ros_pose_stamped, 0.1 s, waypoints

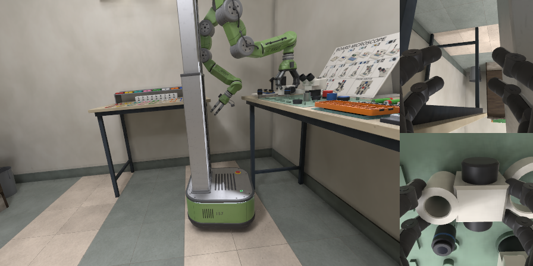R 438 -20 885, 0 0 -100, 99 17 0, 76, tips 20 -47 147, 18 45 147, -18 45 147, -18 -45 147. L -11 205 731, -67 8 -74, -11 -99 0, 50, tips 18 33 147, 18 -33 147, -18 -33 147, -18 33 147. Base. Camera 47 -1208 943, -13 96 -26, 99 11 -8
right_pose: {position: {x: 0.4376, y: -0.0196, z: 0.8848}, orientation: {x: -0.644, y: -0.765, z: 0.002, w: 0.000}}
right_gripper: {position: 0.0761}
right_thumb: {thumb_x: 0.0202, thumb_y: -0.0469, thumb_z: 0.1467}
right_index: {index_x: 0.0184, index_y: 0.0452, index_z: 0.1468}
right_middle: {middle_x: -0.0184, middle_y: 0.0448, middle_z: 0.1468}
right_ring: {ring_x: -0.0184, ring_y: -0.0447, ring_z: 0.1466}
left_pose: {position: {x: -0.0111, y: 0.2048, z: 0.7310}, orientation: {x: -0.931, y: 0.050, z: 0.360, w: 0.021}}
left_gripper: {position: 0.0498}
left_thumb: {thumb_x: 0.0184, thumb_y: 0.0330, thumb_z: 0.1465}
left_index: {index_x: 0.0184, index_y: -0.0328, index_z: 0.1469}
left_middle: {middle_x: -0.0184, middle_y: -0.0328, middle_z: 0.1469}
left_ring: {ring_x: -0.0184, ring_y: 0.0328, ring_z: 0.1469}
base: {forward: 0.0000, left: 0.0000, turn_left: 0.000}

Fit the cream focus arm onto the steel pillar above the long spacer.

right_pose: {position: {x: 0.4382, y: -0.0173, z: 0.8923}, orientation: {x: -0.624, y: -0.782, z: -0.001, w: 0.001}}
right_gripper: {position: 0.0616}
right_thumb: {thumb_x: 0.0184, thumb_y: -0.0161, thumb_z: 0.1413}
right_index: {index_x: 0.0184, index_y: -0.0012, index_z: 0.1338}
right_middle: {middle_x: -0.0184, middle_y: -0.0022, middle_z: 0.1335}
right_ring: {ring_x: -0.0184, ring_y: 0.0019, ring_z: 0.1336}
left_pose: {position: {x: -0.0112, y: 0.2047, z: 0.7310}, orientation: {x: -0.933, y: 0.049, z: 0.357, w: 0.018}}
left_gripper: {position: 0.0502}
left_thumb: {thumb_x: 0.0184, thumb_y: 0.0329, thumb_z: 0.1465}
left_index: {index_x: 0.0184, index_y: -0.0331, index_z: 0.1470}
left_middle: {middle_x: -0.0184, middle_y: -0.0331, middle_z: 0.1470}
left_ring: {ring_x: -0.0184, ring_y: 0.0331, ring_z: 0.1470}
base: {forward: 0.0000, left: 0.0000, turn_left: -0.001}
